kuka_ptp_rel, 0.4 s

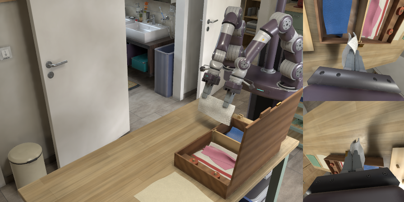R joints -19 4 35 98 -21 22 -52, 480 -79 192, 40 0 -92, -92 2 -40, 5. L joints -21 16 16 109 -27 18 -46, 484 60 191, 41 -1 -91, 91 -2 41, 5. Torso joints 770. Base. Camera 1706 788 953, -61 -64 -47, -73 69 0

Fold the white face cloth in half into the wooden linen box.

R: PTP_REL {A1 -4.19, A2 1.29, A3 0.81, A4 -3.58, A5 -4.47, A6 1.15, A7 7.35}
R: GRIP(0.0)
L: PTP_REL {A1 4.54, A2 -1.37, A3 0.18, A4 1.97, A5 -0.35, A6 -3.10, A7 -3.54}
L: GRIP(0.0)
